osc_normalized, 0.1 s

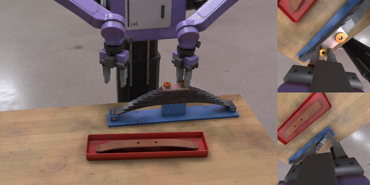R 420 -183 228, -1 0 -100, -55 -84 0, 54. L 374 93 168, 0 0 -100, -85 -52 0, 27. Base. Camera 1517 -308 894, -82 16 -55, 19 98 0

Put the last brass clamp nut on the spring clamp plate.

[0.000, 0.000, 0.000, 0.000, 0.000, 0.000, -0.16, -0.001, 0.003, -0.001, -0.002, 0.002, -0.339, 0.99, 0.000, 0.000, 0.000]
